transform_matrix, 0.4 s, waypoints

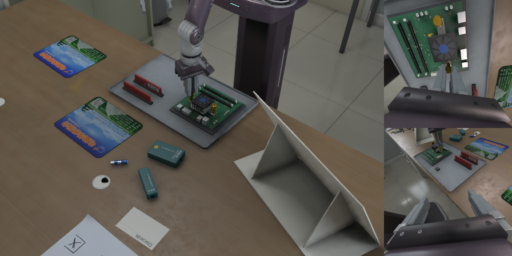R 274 -222 157, 40 70 -59, 88 -48 2, 94. L 468 166 78, 0 0 -100, 96 -28 0, 14. Base. Camera 1269 980 1002, -51 -51 -69, -71 70 0
right matrix: 0.268 0.877 0.399 0.274 0.524 -0.480 0.703 -0.222 0.808 0.020 -0.588 0.157; gripper: 0.094
left matrix: 0.276 0.961 -0.001 0.468 0.961 -0.276 0.002 0.166 0.002 -0.002 -1.000 0.078; gripper: 0.014
base: 0.000 0.000 0.000

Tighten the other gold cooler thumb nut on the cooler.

right matrix: 0.268 0.877 0.399 0.274 0.525 -0.480 0.703 -0.221 0.808 0.021 -0.589 0.157
left matrix: 0.434 0.901 0.001 0.469 0.901 -0.434 -0.002 0.167 -0.001 0.002 -1.000 0.079; gripper: 0.007
base: 0.001 0.001 -0.001
